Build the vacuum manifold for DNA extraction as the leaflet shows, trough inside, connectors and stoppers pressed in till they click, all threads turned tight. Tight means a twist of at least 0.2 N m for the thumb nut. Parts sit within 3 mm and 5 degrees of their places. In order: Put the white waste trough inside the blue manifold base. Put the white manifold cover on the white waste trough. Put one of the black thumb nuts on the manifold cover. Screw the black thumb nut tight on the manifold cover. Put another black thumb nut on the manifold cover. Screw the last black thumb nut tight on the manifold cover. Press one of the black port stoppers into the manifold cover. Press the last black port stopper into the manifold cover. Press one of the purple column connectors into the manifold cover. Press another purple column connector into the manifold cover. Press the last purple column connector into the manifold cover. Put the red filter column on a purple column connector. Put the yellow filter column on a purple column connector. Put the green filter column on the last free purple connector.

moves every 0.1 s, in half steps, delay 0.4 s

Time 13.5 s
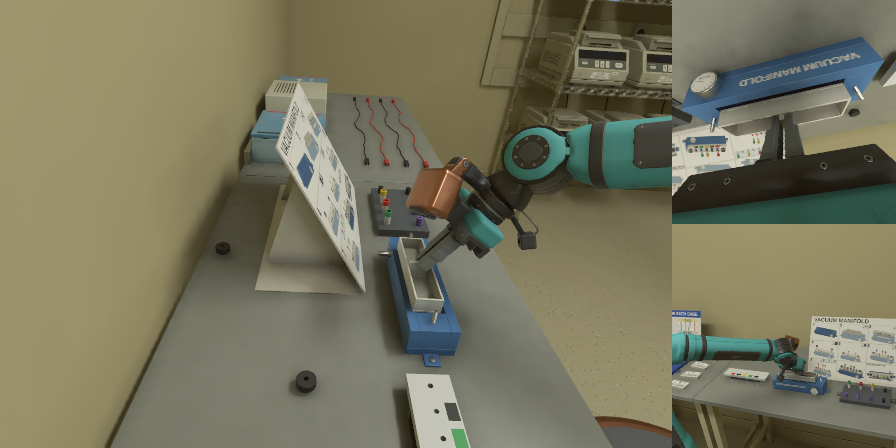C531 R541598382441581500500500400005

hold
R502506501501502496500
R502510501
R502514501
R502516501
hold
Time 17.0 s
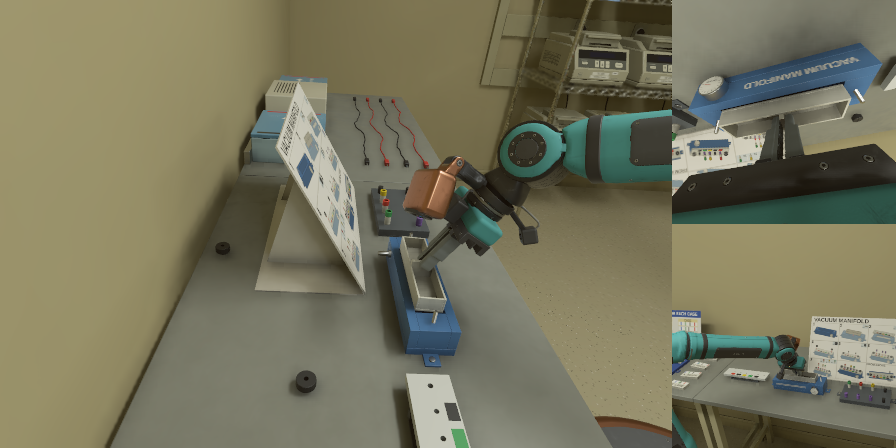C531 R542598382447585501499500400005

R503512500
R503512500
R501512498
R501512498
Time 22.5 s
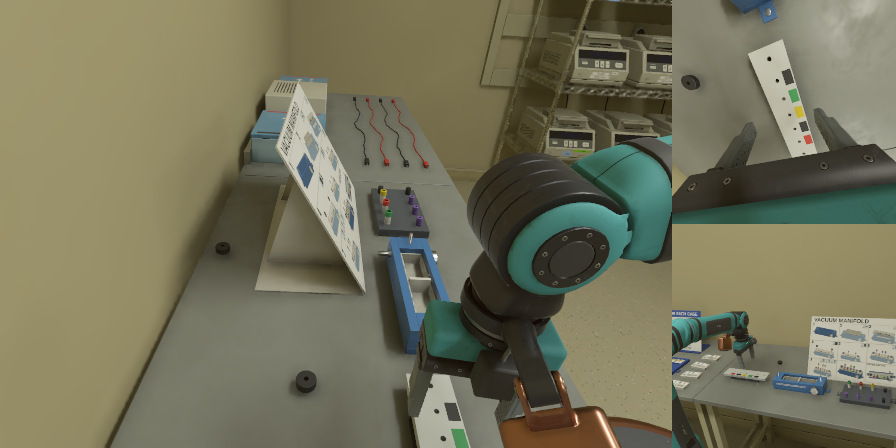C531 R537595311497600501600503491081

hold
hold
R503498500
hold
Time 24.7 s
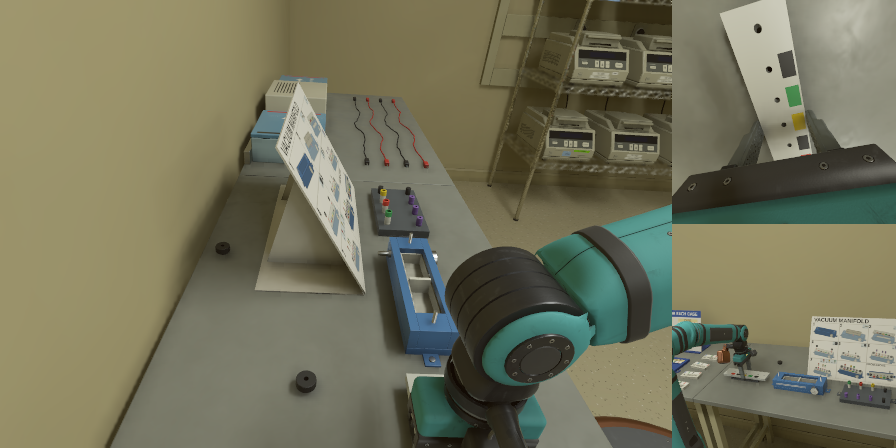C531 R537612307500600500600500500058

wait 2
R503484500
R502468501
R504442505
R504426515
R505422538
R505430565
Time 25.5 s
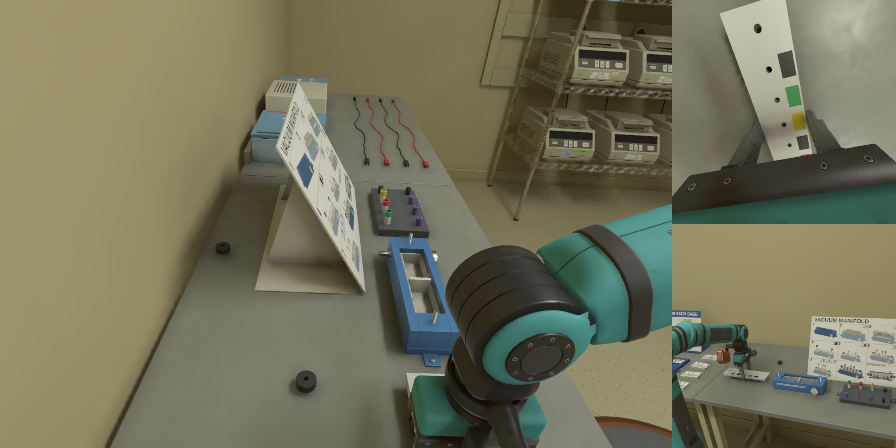C531 R537611307500600500600500500058

R508448596
R510464617
R511476630
R512482636
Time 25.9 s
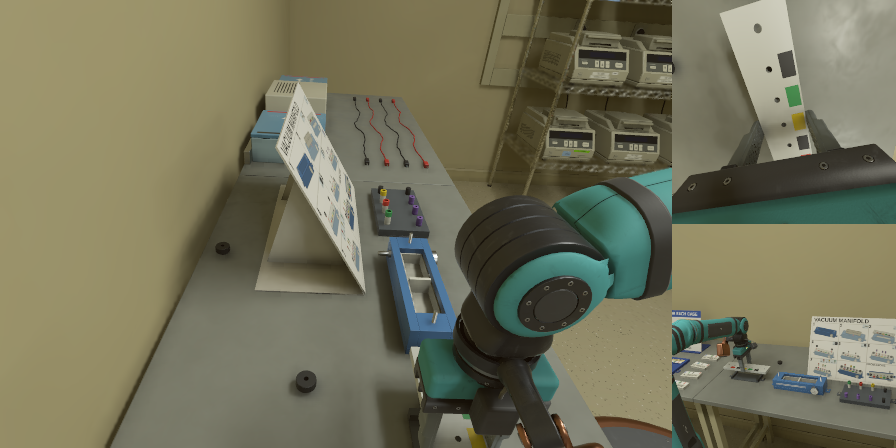C531 R537601310500600500600500500058

R513484637
R513484637
R513484637
R512484639
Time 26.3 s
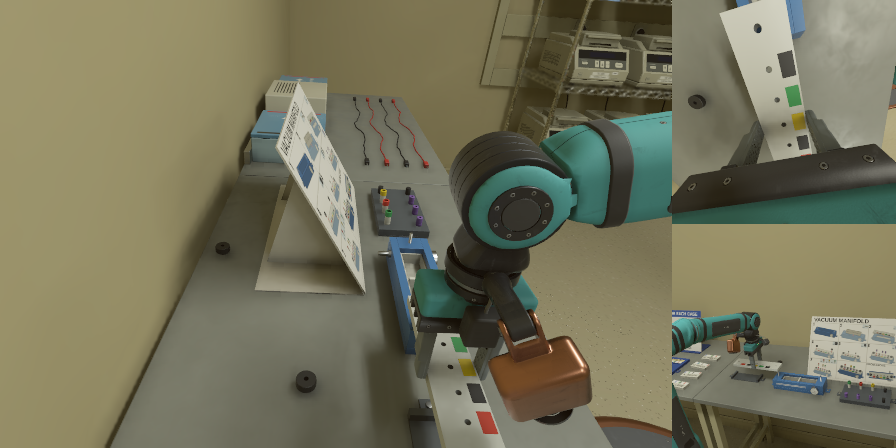C531 R538595329500600499600500500058

R512484639
R512486636
R510492625503502500500
R510502607
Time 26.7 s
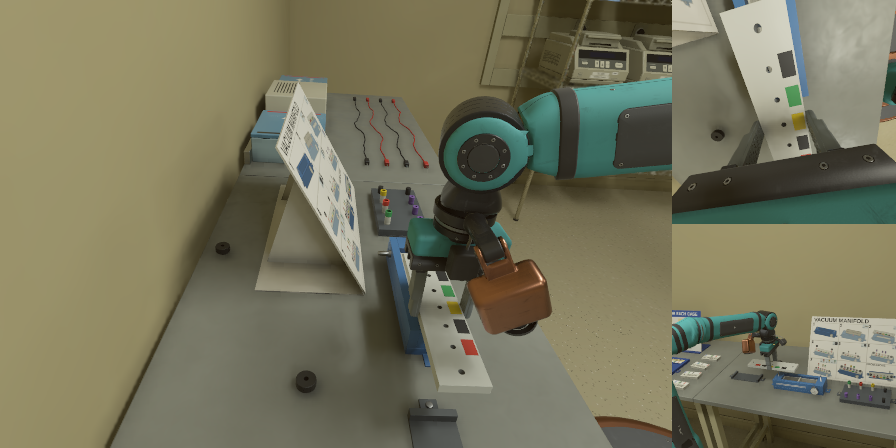C531 R540592354500600499600500500058

R508514579
R507524552
R504524525
R504518512
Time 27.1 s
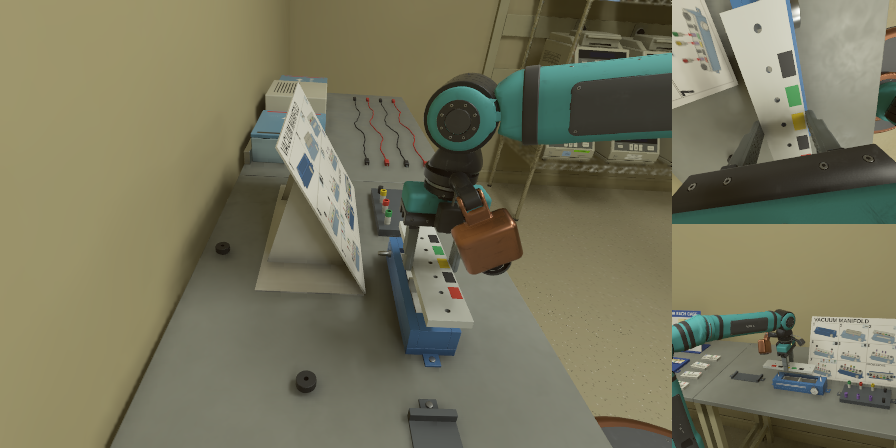C531 R541591375500600499600500499058

R502510504
hold
hold
hold
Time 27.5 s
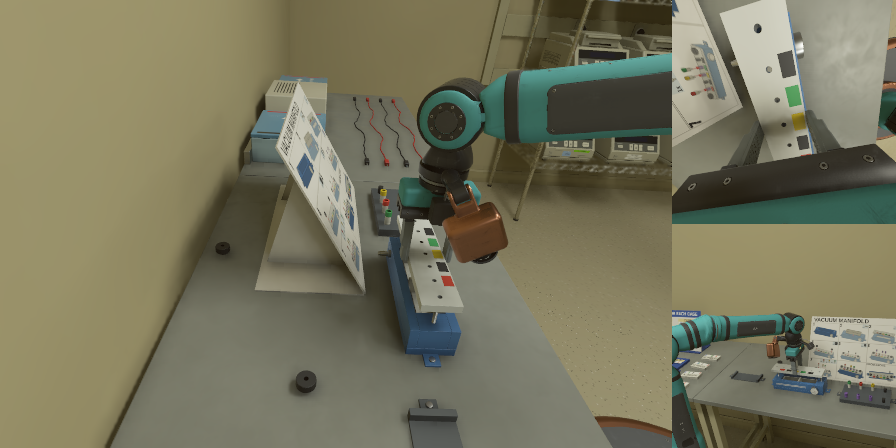C531 R542595381500600500600500499058

hold
R502498497
R502500497502498501500
R502502497
R502506497
R501508498
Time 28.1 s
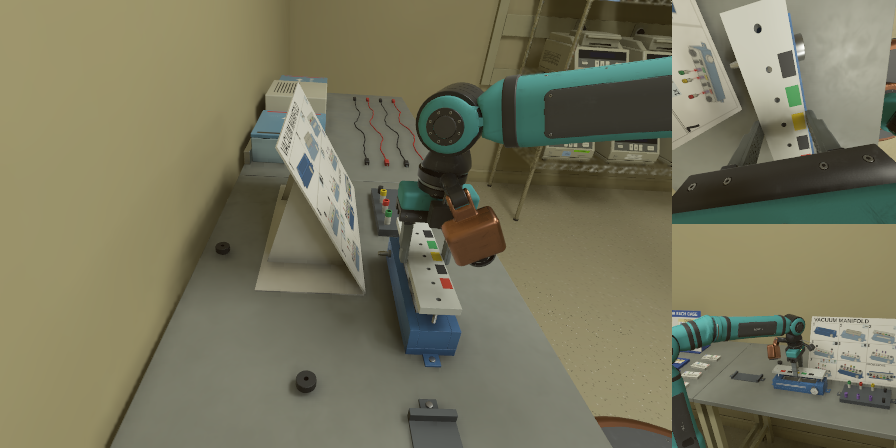C531 R542596382500600500600500499058

R503510500
R503512500
R503512500
R501512498
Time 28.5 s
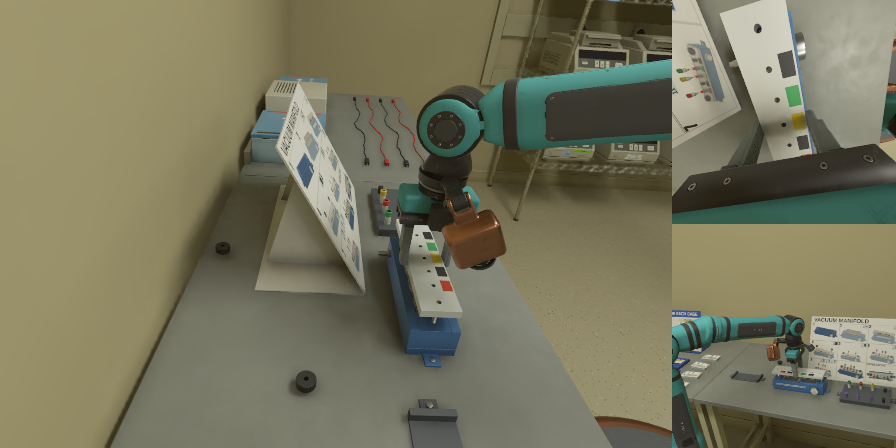C531 R542597381500600501600500500058

R501510498
R501512498
R503512500
R503512500
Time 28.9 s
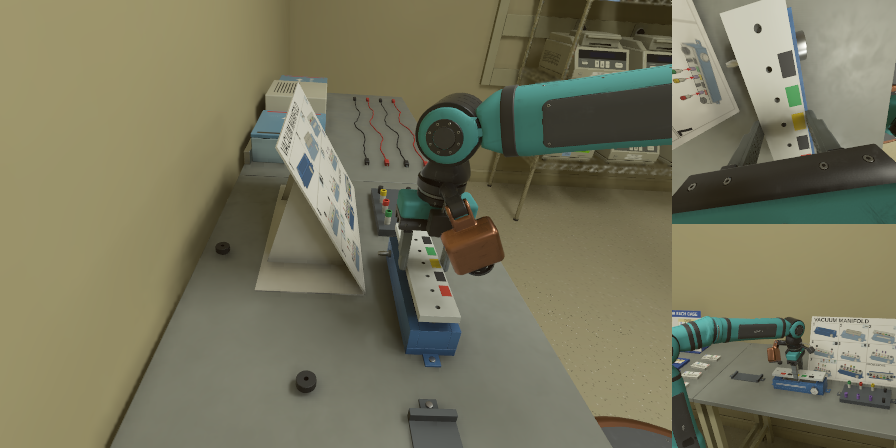C531 R542600381500600501600500500058

R503512500
R502512497
R502510497
R501506498
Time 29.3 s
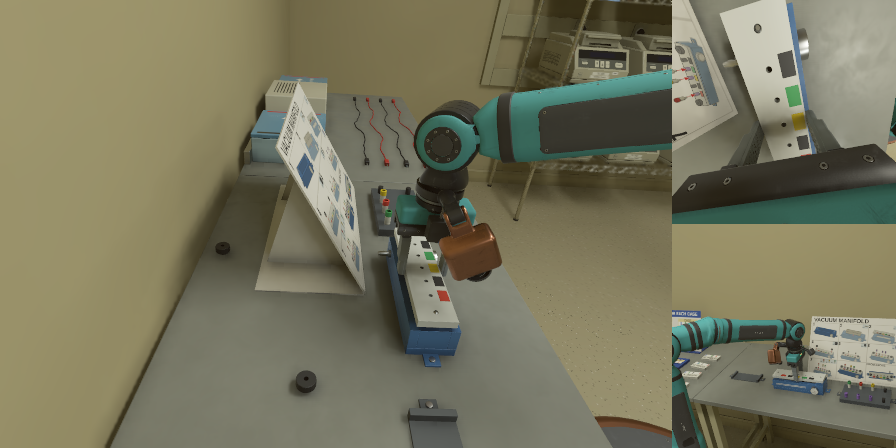C531 R542602382500600501600500500058

R501496498
hold
hold
hold
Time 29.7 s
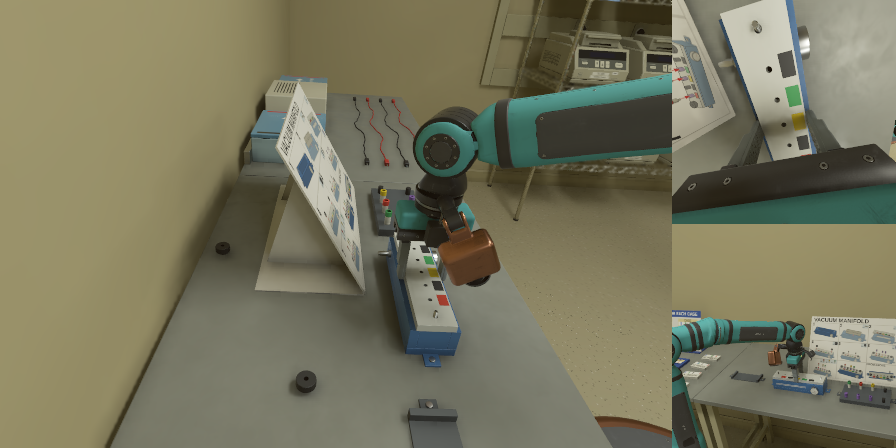C531 R542604381500600501600500500058

hold
hold
R503498500500500500512
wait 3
R501494498
R501484498
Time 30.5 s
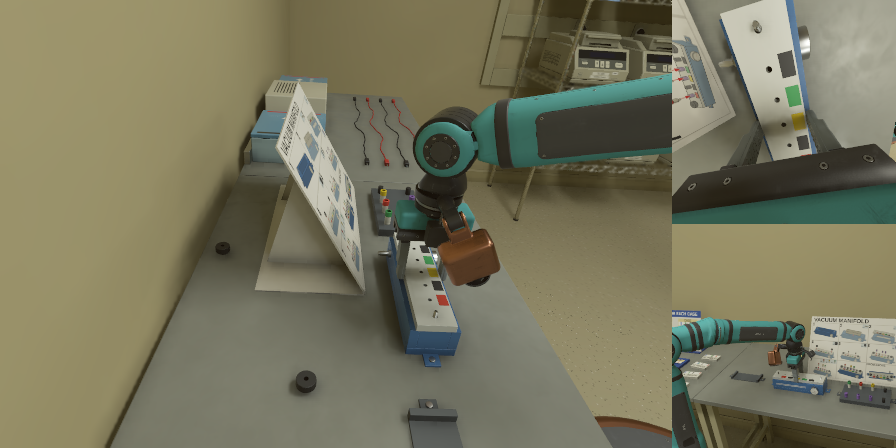C531 R542604381500600500600500500069

R501470498
R496452492500496500500
R486442482500492500500
R465448463500484500500
R446464445500474500476
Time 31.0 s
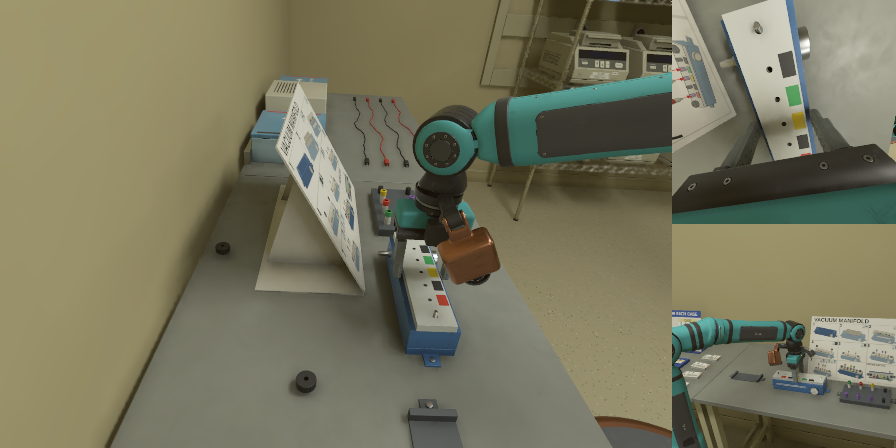C531 R542603381500600501600500500070

R427486426500466500500
R415502416500462500500
R410512409500458500500
R407514407500458500500
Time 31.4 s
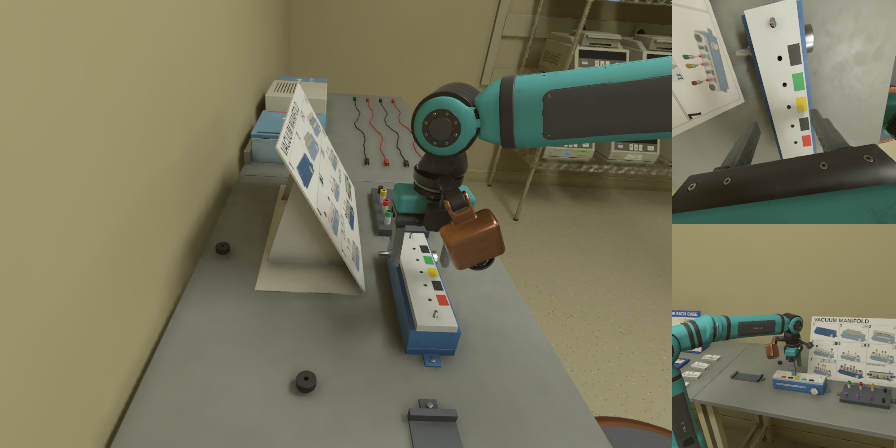C531 R538595378500600501600500505070

R407516407499456502500
R407516407499456502500
R407516407499456502500
R407518407499456502500
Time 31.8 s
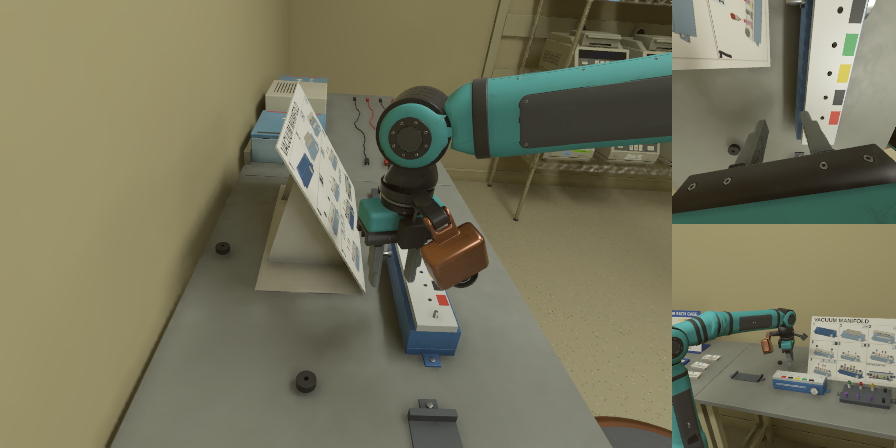C531 R523595363500600501595499530046

R415522416499460502500
R427528426499466502500
R448532446500476500500
R467534464500484500500
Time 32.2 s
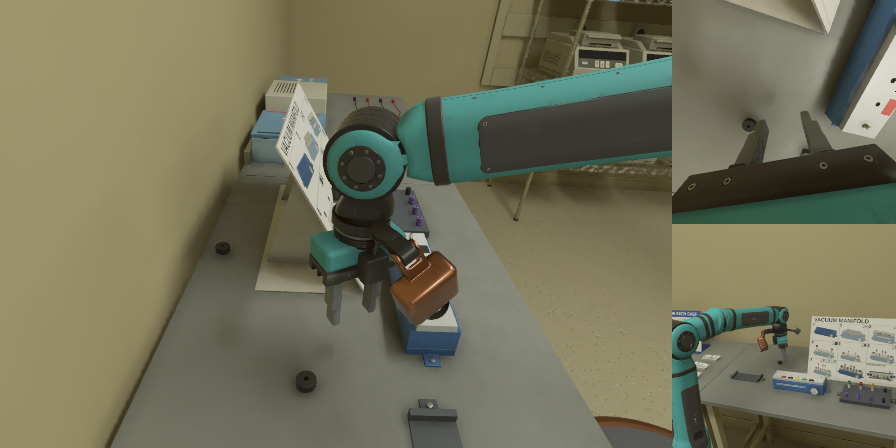C531 R507598347500600501585499552046

R484528481
R495520494
R500510497
hold
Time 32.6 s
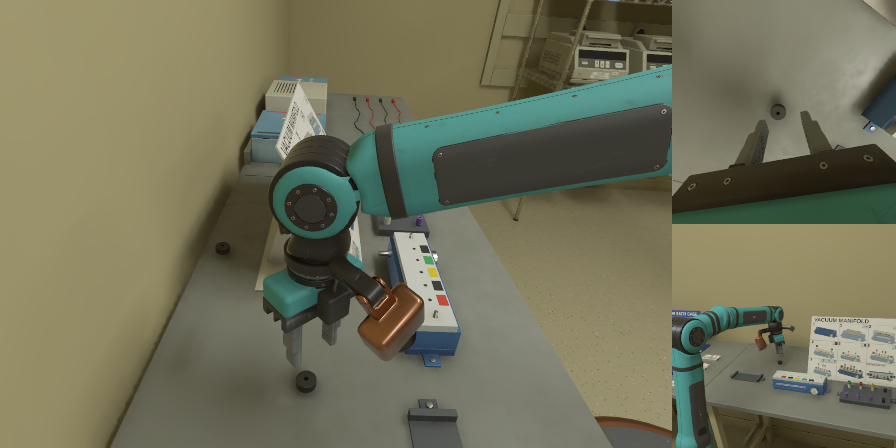C531 R497603338500600501576499565046

hold
R503498500
hold
hold
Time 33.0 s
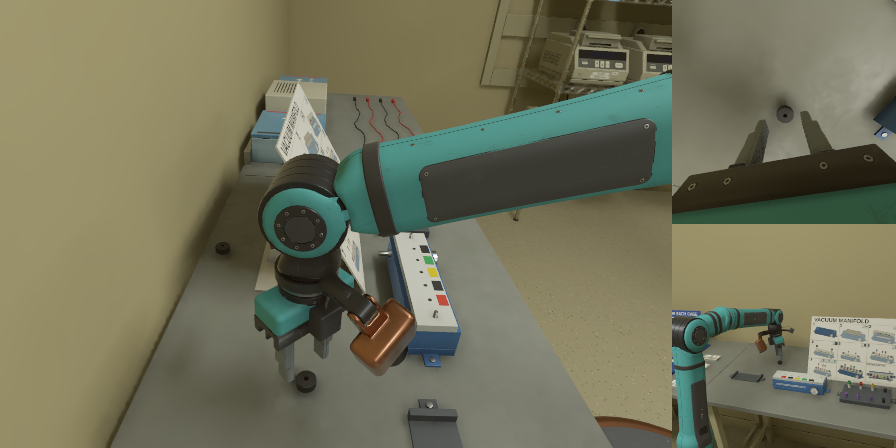C531 R496607337500600501575499567046

R504508498
R508520496497500500500
R508536496
R508546496
R504540498
R502530497
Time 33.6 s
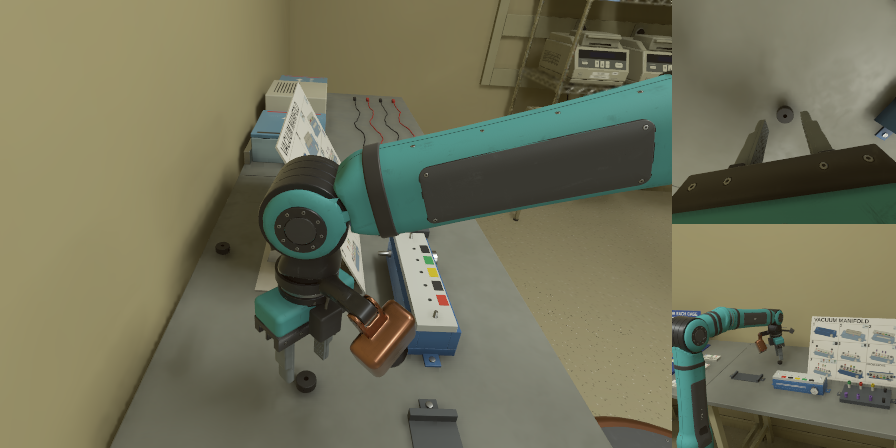C531 R496607337500600501575500567046

hold
R501506498
hold
R503498500500500500460
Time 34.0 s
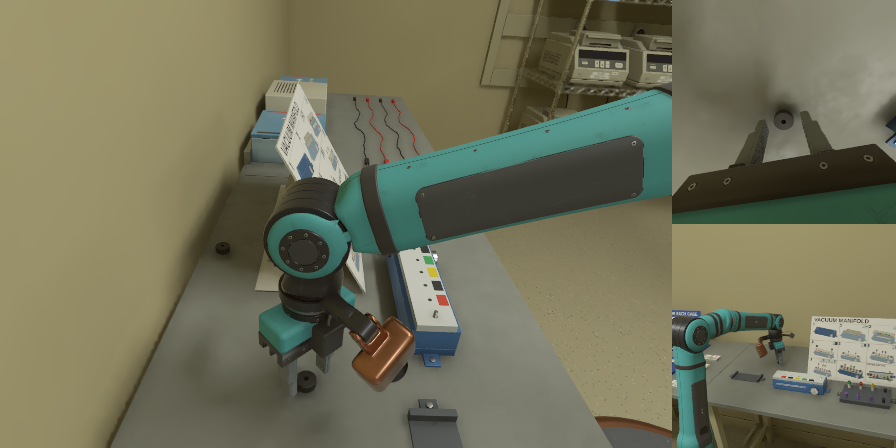C531 R497614336500600500575500567046

R503498500500500500460
R503496500500500500460
hold
hold
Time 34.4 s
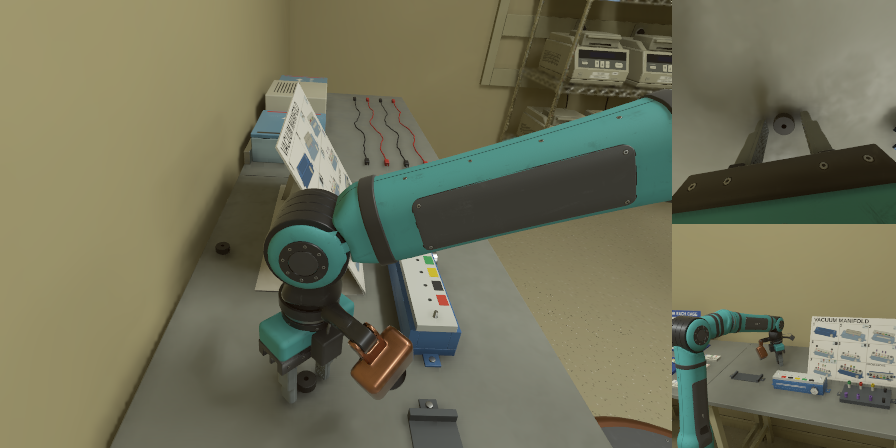C531 R497616336500600499575500567046

R501498498
R501498498500500500467
hold
hold
hold
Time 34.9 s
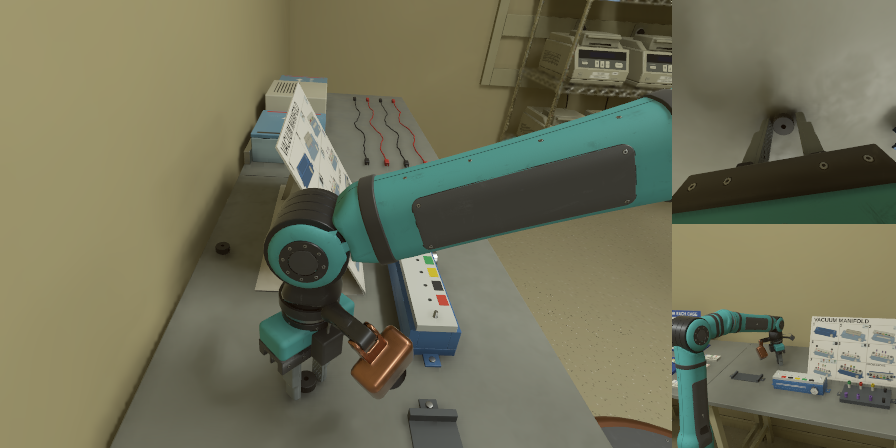C531 R497616336500600499575500567026

R513492502
R526484508502498501500
R551470519502494501500
R572458529500492500500
R592448536500490500500
R603440541500490500500
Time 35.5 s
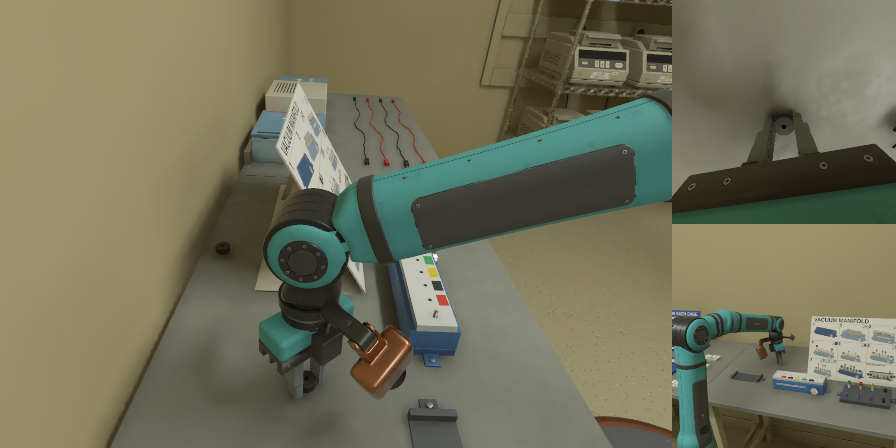C531 R497616336500600499575500567026

R609438543501488498500
R613436545503488500500
R613438545503488500500
R613438545501488498500
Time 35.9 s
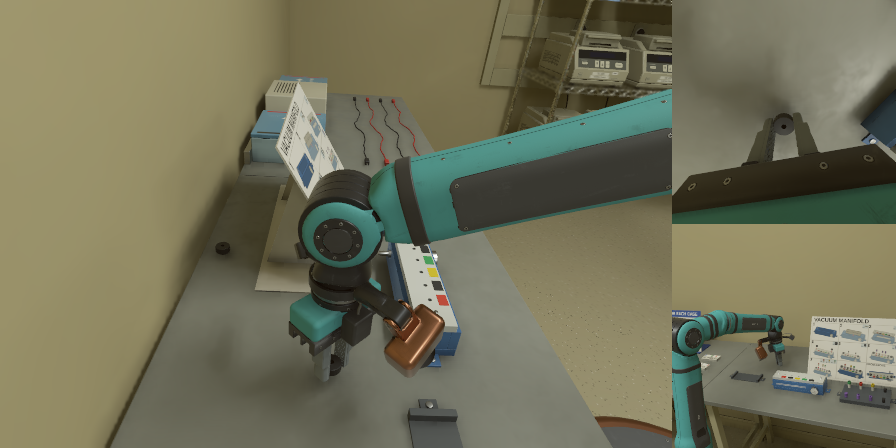C531 R507611340500600499572501569026

R603450541501490498500
R589464536501492498500
R565488526501494498500
R543506516
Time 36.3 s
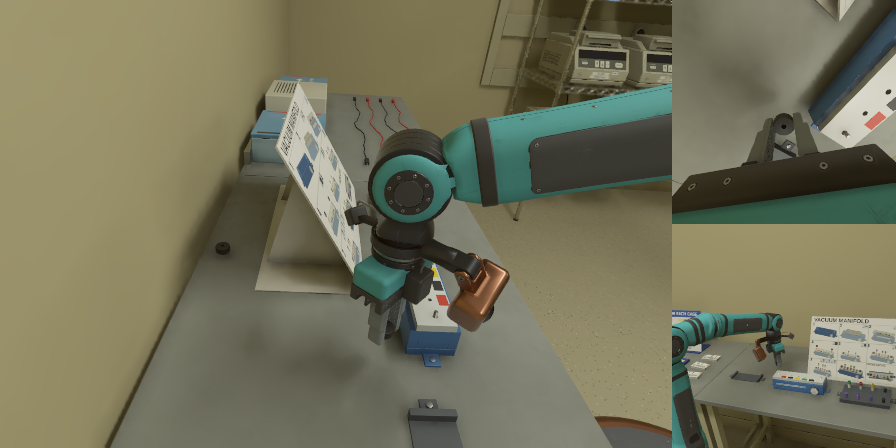C531 R524601348499600500567501574026

R521516508
R510514503
R504510501
R503504500
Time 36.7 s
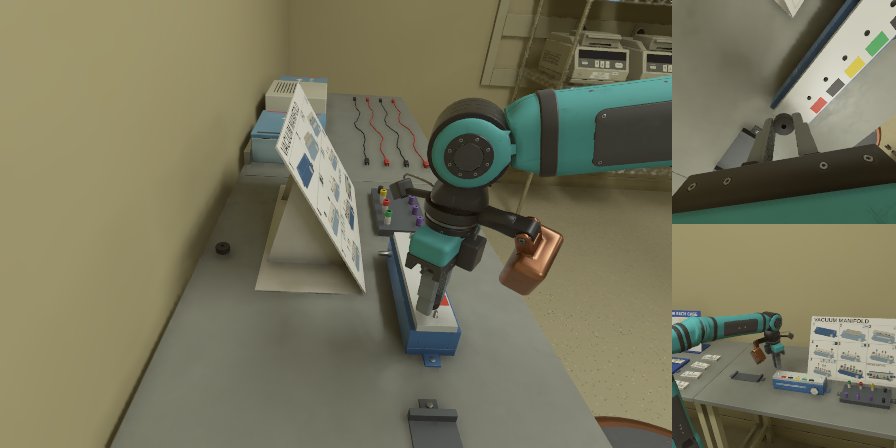C531 R539594354500600500563500578026

hold
hold
R503498500
R503502500500500503500
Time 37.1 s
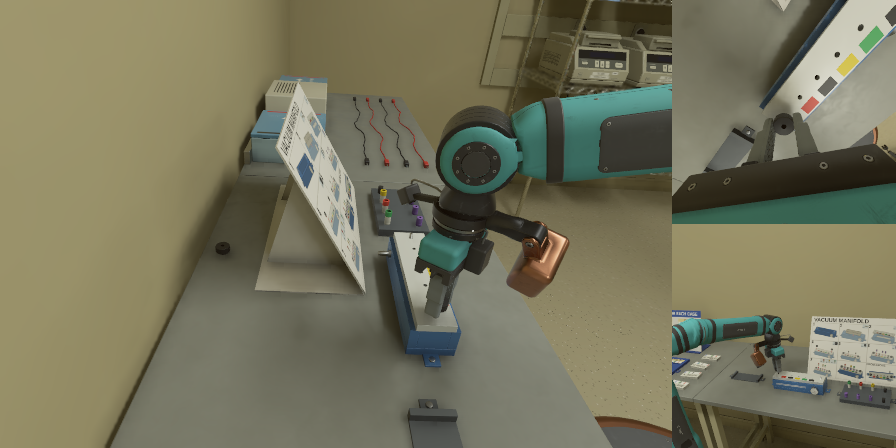C531 R542597355500600500563500578026

R503510500
R503516500
R503514500
hold
hold
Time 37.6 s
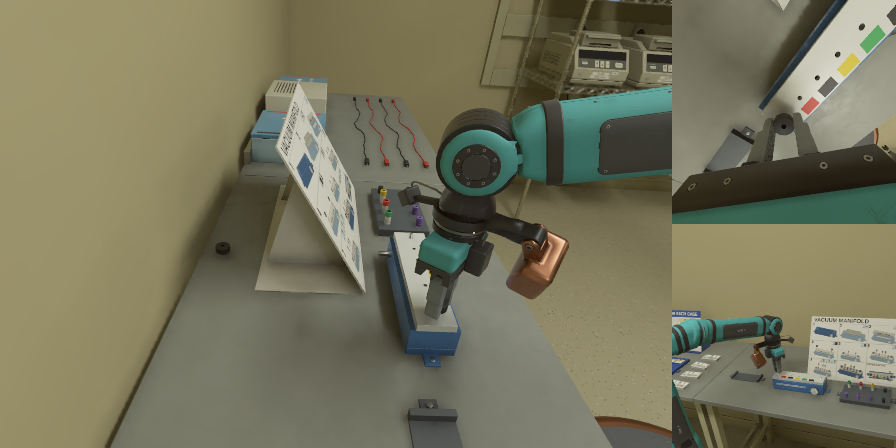C531 R542598356500600500563500578026

hold
R501500498500544500500
R501500498500590500500
R501500498500626500500
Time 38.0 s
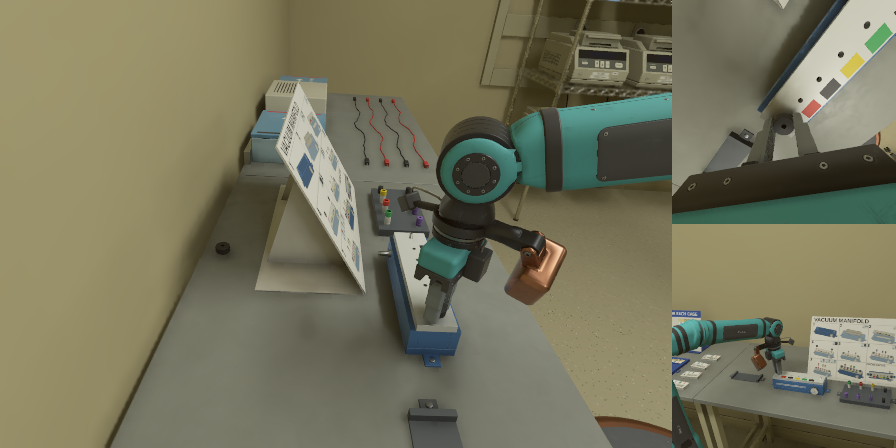C531 R542600356499600500563500578026

R503502500499638502500
R503502500499642502500
R503502500499644502500
R503502500499644502500
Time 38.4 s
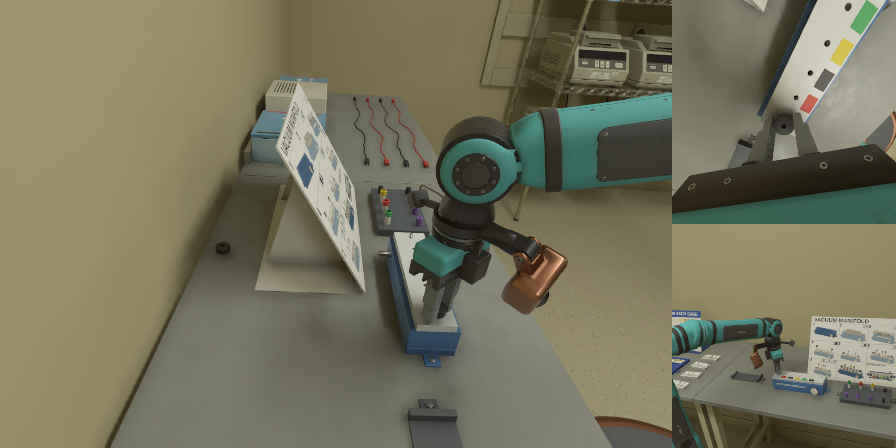C531 R542600356500600501587500549026

R503502500499644502500
R504502498499644502500
R504502498499644502500
R504502498499644502500
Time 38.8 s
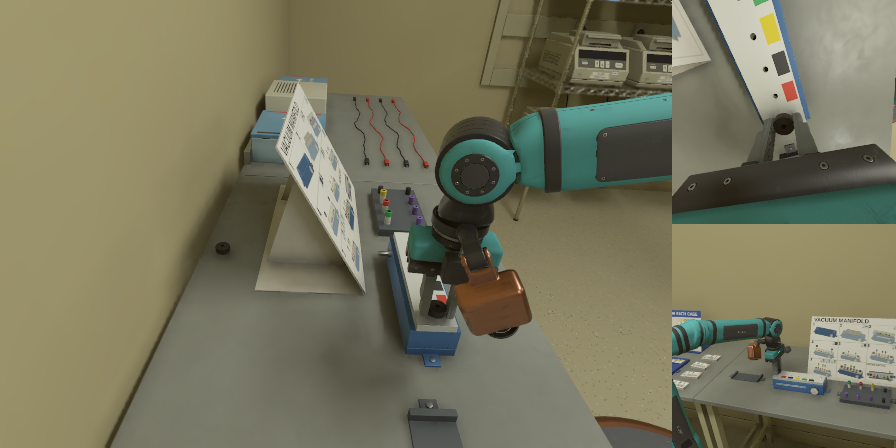C531 R542600356500600501596500471026

R504502498499644502500
R504502498499644502500
R504502498499644502500
R504502498500644500500
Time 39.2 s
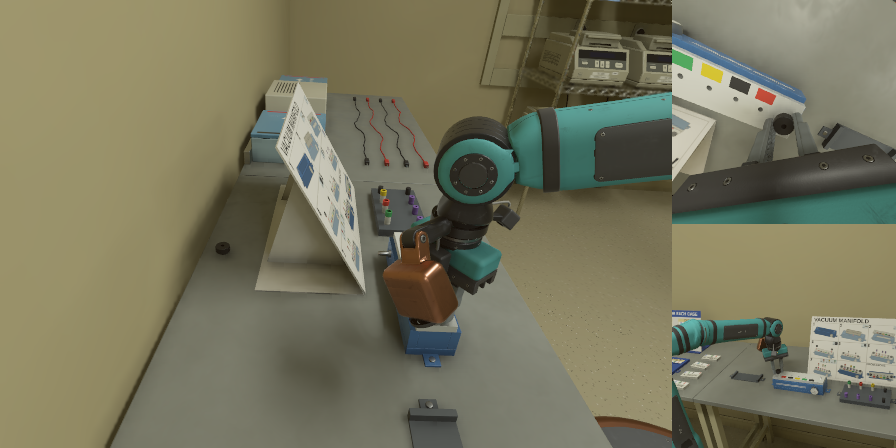C531 R542600356500600500554500416026

R504502498500644500500
R504502498500644500500
R504502498500644500500
R504502498499644502500
